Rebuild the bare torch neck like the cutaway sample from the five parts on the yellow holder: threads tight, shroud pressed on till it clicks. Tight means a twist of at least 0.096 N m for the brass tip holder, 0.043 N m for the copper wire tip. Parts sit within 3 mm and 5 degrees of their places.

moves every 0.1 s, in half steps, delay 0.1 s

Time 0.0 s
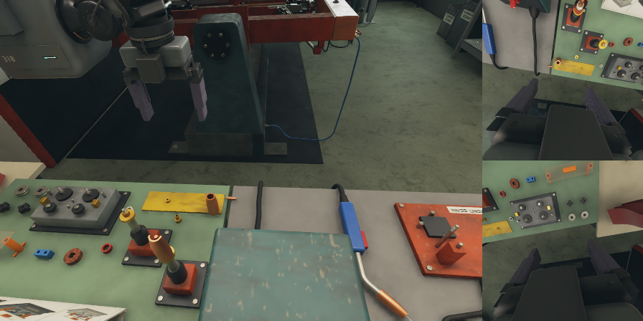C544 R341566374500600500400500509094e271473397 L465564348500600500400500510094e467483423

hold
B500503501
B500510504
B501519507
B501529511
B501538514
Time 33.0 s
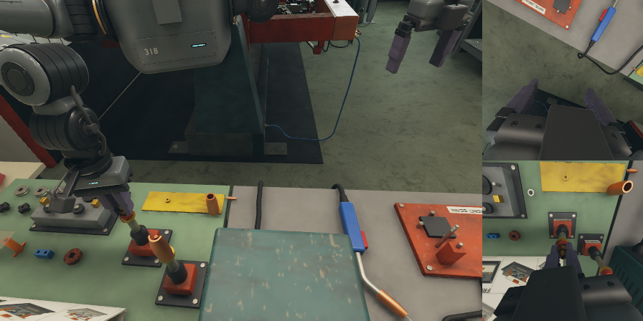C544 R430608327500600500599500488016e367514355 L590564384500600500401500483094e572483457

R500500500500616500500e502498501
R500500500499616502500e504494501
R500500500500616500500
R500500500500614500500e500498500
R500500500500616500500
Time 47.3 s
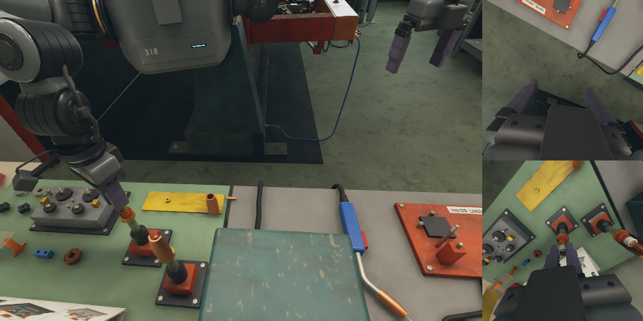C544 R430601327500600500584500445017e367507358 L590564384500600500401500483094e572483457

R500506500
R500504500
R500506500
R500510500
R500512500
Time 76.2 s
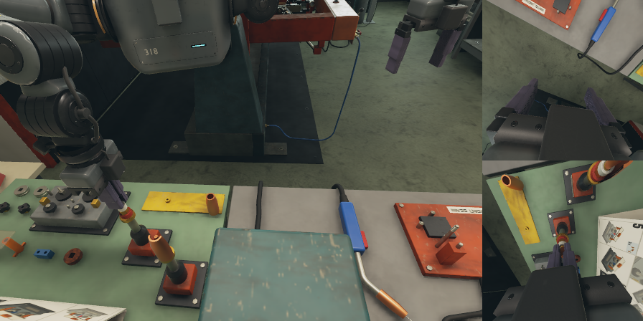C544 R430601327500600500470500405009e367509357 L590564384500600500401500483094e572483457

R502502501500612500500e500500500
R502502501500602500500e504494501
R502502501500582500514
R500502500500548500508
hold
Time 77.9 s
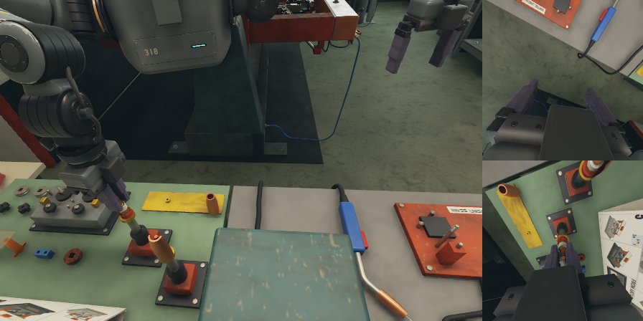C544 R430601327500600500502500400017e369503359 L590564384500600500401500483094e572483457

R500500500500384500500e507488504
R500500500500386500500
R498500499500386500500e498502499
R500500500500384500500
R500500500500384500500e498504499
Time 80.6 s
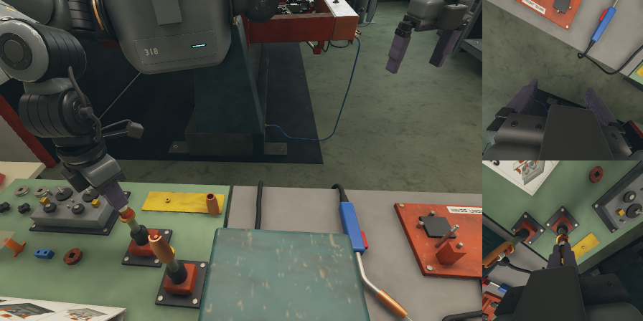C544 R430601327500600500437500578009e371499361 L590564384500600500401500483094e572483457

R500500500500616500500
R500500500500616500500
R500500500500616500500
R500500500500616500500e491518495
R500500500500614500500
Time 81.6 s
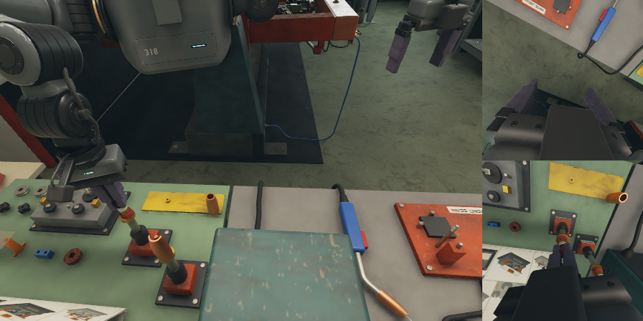C544 R430601327500600500600500502009e366510357 L590564384500600500401500483094e572483457

R500500500500616500500
R502500501500616500500e504496501
R502500501500616500500e504494501
R500500500500616500500
R500500500500616500500e500500500
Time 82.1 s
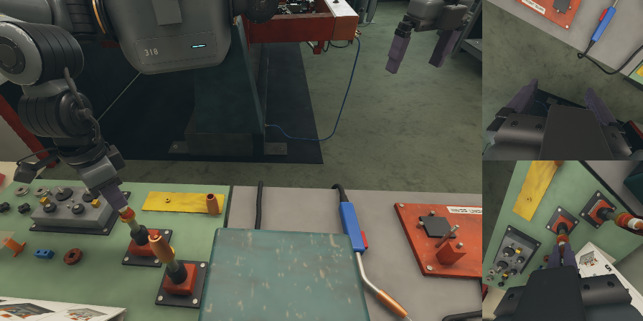C544 R431601327500600500546500411009e367510357 L590564385500600500401500483094e572483457

R500500500500616500500
R500500500500616500500e504494501
R500500500500616500500e499494502
R499500502500614500500e498504499
R499500502500602500500e499496502
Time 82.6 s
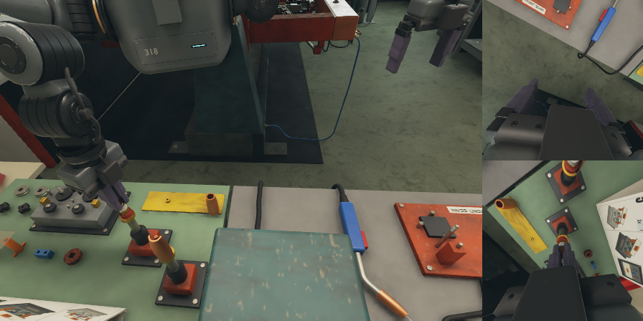C544 R431601327500600500441500419009e367509357 L590564384500600500401500483094e572483457

R499500502500584500500
R500500500500548500500
R500500500500516500500
hold
hold
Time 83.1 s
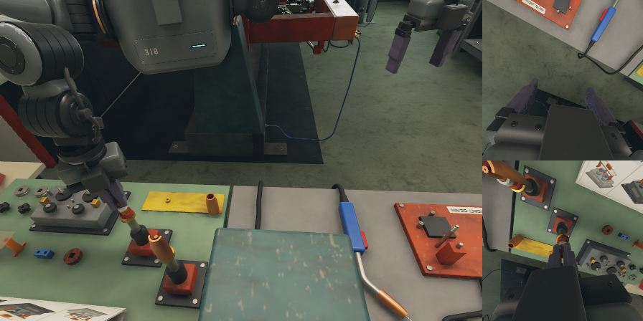C544 R430601327500600500409500458009e367509357 L590564384500600500401500483094e572483457

R500500500500500500515
R500500500500500500514
hold
hold
hold
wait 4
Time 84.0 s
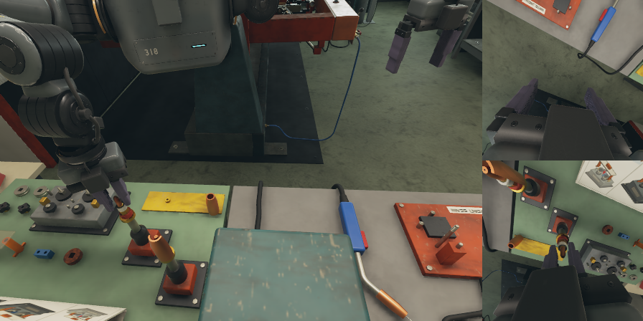C544 R430601327500600500409500458023e367510357 L590564384500600500401500483094e572483457

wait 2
R502480501500496500500e500484506
R502458501500490500500e500470513
R506436502500482500500e506450521
R514426509500474500526e516436528
R542448526500464500500e534452518
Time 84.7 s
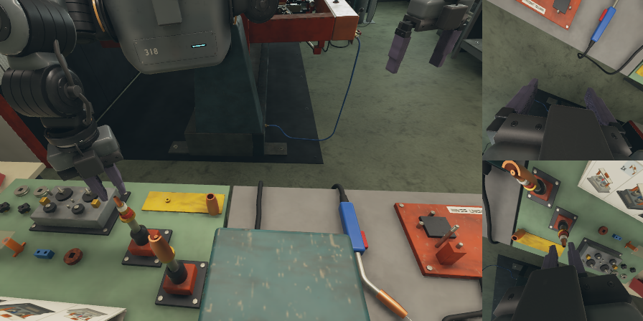C544 R432588328500600499416500446023e368499362 L590564384500600500401500483094e572483457

R570488544502456501500e551480500
R581534550502452501500e561504486
R577568548500450500500
R571586546500450500500
R568590543501450498500
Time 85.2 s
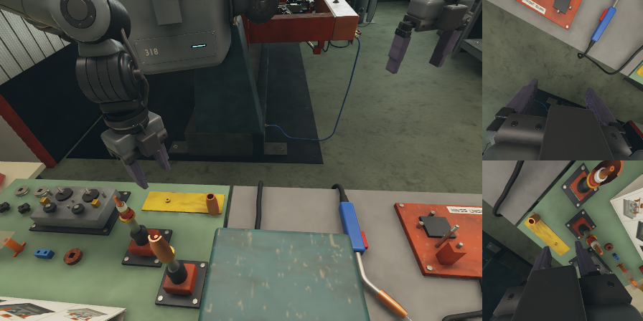C544 R452599341499600500449500414049e385501358 L590564384500600500401500483094e572483457

R567592541501452498500e573542482
R563590538500456500500e578542488
R555582533498464499500e570544491
R544570527498472499500e556540495
R532550519501480498500e540530499
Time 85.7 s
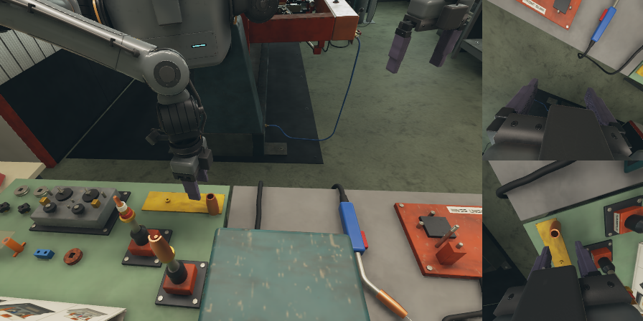C544 R468622351499600500485500401049e405513355 L590564384500600500401500483094e572483457

R521534513501488498500
R511516506
R503504503500498500500
hold
hold
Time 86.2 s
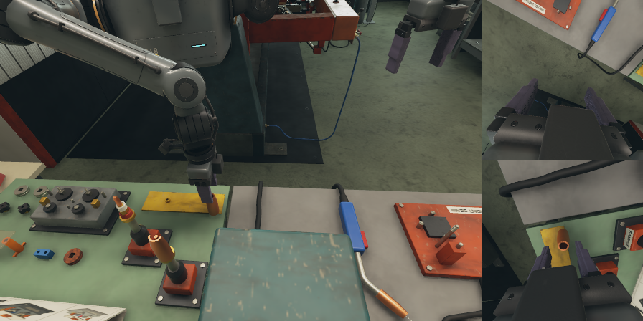C544 R471627353500600500491500400049e409516355 L590564384500600500401500483094e572483457

hold
R500518500
R499540497
R498554499
R500556500
R500548500
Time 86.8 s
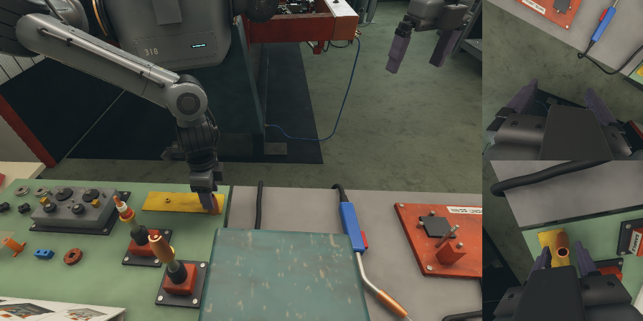C544 R471635353500600500491500400049e410521354 L590564384500600500401500483094e572483457

R500536500
R500524500e508510501
R501514498
hold
hold
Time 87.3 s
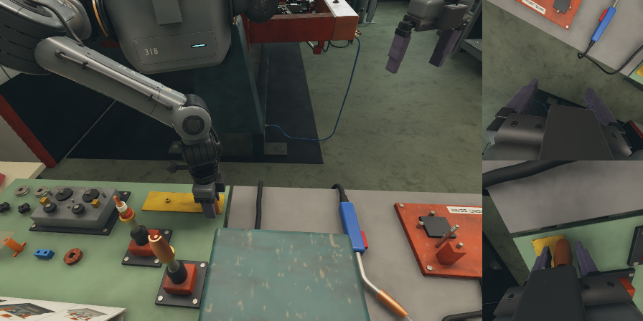C544 R471644352500600500491500400049e413527354 L590564384500600500401500483094e572483457

R499500502500500500476
hold
hold
hold
hold
hold
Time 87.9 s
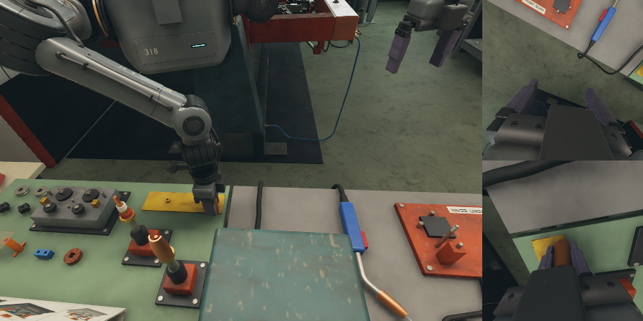C544 R471644353500600500491500400033e413527354 L590564384500600500401500483094e572483457

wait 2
R500490500500500500490
R497478497500502500500
R489460490500504500500
R476446484500506500500
R463432477500510500500
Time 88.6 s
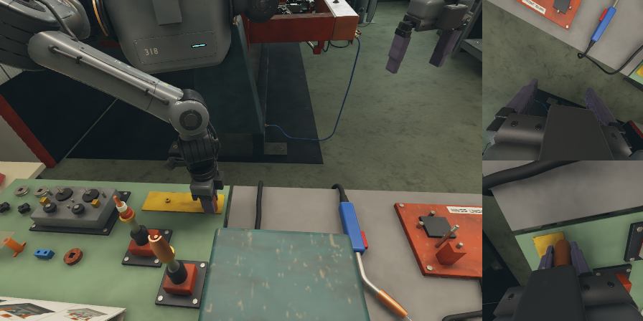C544 R469637351500600500489500401033e408522353 L590564385500600500401500483094e572483457

R454424472500514500500e440442503
R447420468500514500500
R444418465500514500500
R443420462502516501500
R440422464501516503500
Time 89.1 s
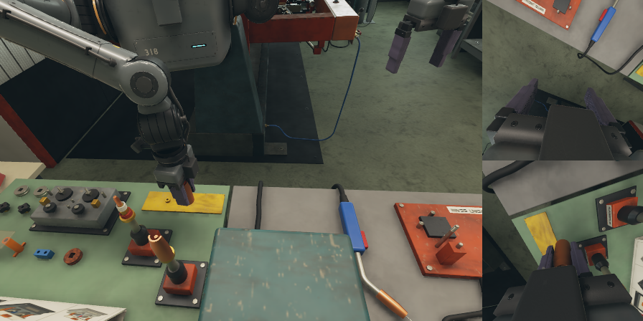C544 R455616343501600500476500403032e389508355 L590564384500600500401500483094e572483457

R440422464499516502500e442452523
R440424464500514500500e445454526
R441430462500514500500e450464526
R444438465500512500500e456472524
R453450470502508501500
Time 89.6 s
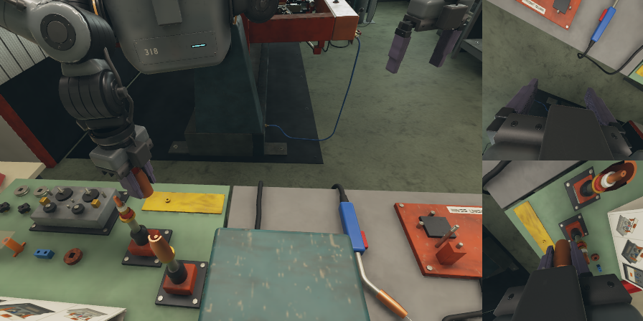C544 R440597333500600500463500407032e376498360 L590564384500600500401500483094e572483457

R460464474499506502500
R472488482499506502500
R482510490500504500500
R491524495500502500500
R498530499
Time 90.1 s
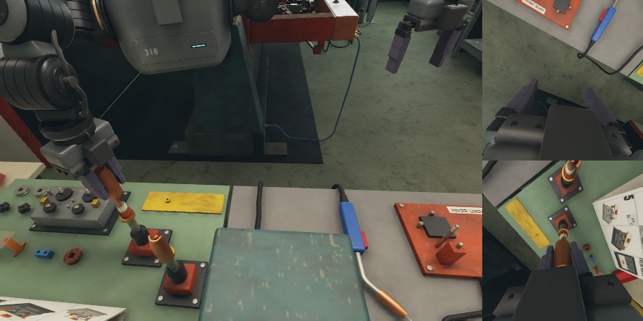C544 R430591327500600500457500410032e369497363 L590564384500600500401500483094e572483457

R500536500
R500540500
R500536500
R500526500e504508495
R500516500
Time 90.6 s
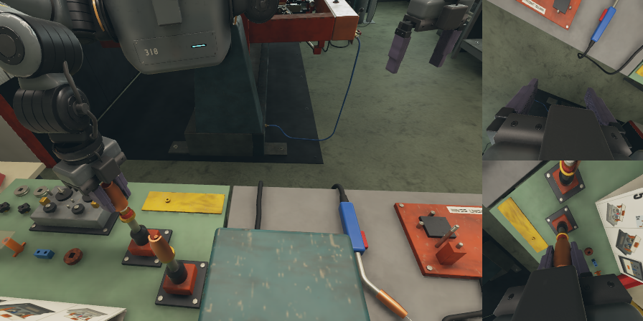C544 R430601327500600500457500410032e370501360 L590564384500600500401500483094e572483457

R500510500
hold
R501500498
hold
hold
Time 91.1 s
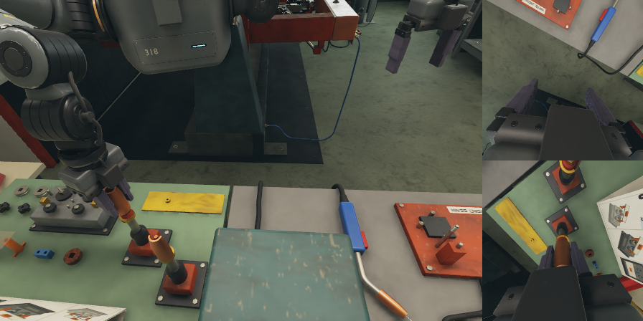C544 R430603327500600500457500410032e371502360 L590564384500600500401500483094e572483457

hold
R499502502
R500506500
R500508500
R500508500
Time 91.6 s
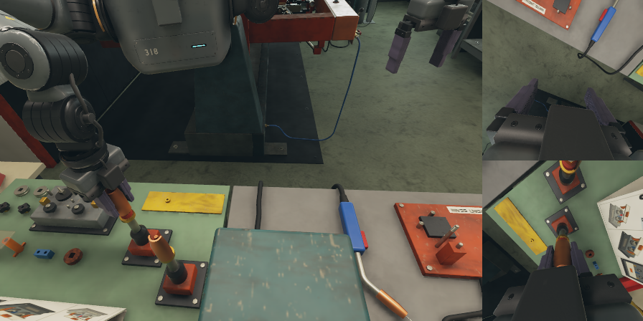C544 R430604327500600500457500410032e371503359 L590564384500600500401500483094e572483457

R500508500
R500506500
R500506500
R500508500
R500510500
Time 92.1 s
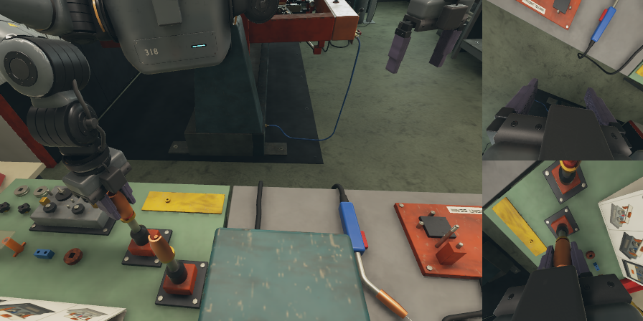C544 R430606327500600500457500410032e371504358 L590564384500600500401500483094e572483457

R500508500
R500508500
R501508498
R500506500
hold
hold
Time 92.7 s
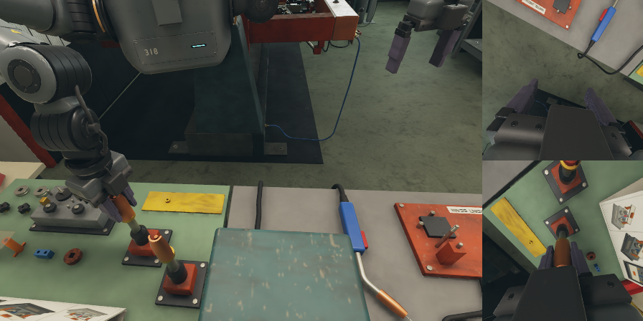C544 R430608327500600500457500410032e371505358 L590564384500600500401500483094e572483457

R500504500
R500500500
hold
hold
R500498500
hold
hold
R500500500500500500514
R500500500500500500512
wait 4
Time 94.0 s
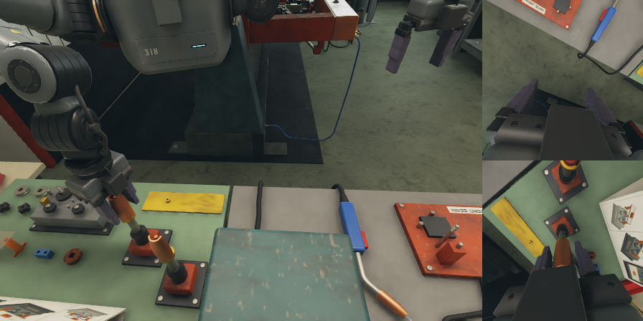C544 R430608327500600500457500410046e371505358 L590564384500600500401500483094e572483457

R500494500
R500484500
R500470500
R500456500e498472514
R500444500e496466518
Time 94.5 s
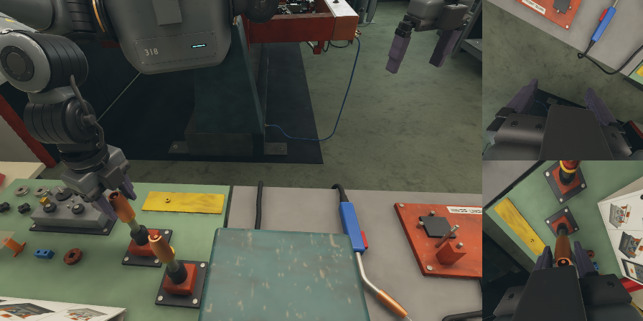C544 R430601327500600500457500410044e370501360 L590564384500600500401500483094e572483457

R500436500e496466520
R500436500e496468520
R501442498e498472518
R501454498e499478515
R500468500500500500500e501484511
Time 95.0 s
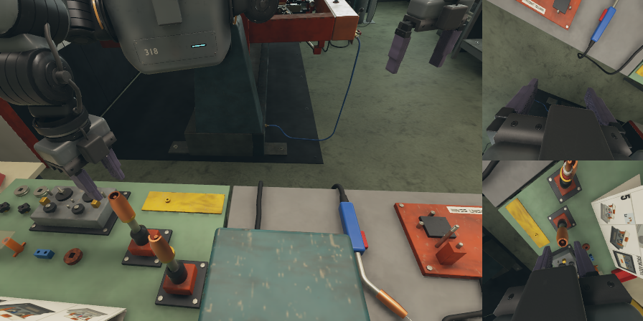C544 R430585327500600500457500410044e369493365 L590564384500600500401500483094e572483457

R499482502
R500492500
hold
hold
hold
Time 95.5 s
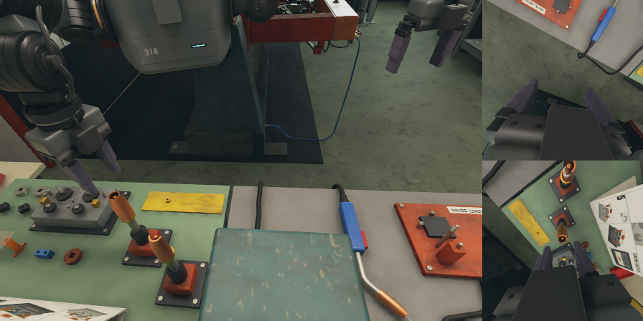C544 R430583327500600500457500410044e369492366 L590564384500600500401500483094e572483457

hold
hold
hold
hold
hold
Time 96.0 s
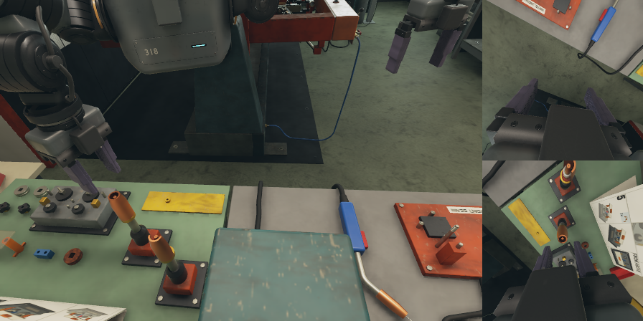C544 R430583327500600500457500410044e369492366 L590564384500600500401500483094e572483457

hold
hold
hold
hold
hold
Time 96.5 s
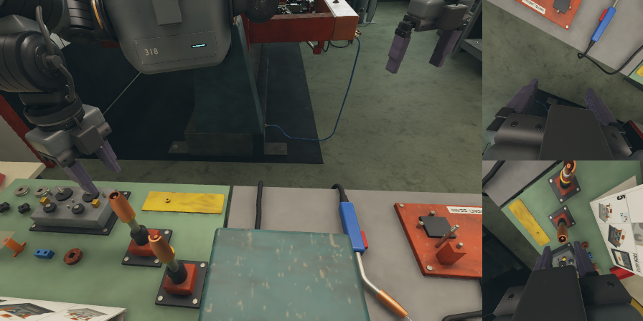C544 R430583327500600500457500410044e369492366 L590564384500600500401500483094e572483457

done
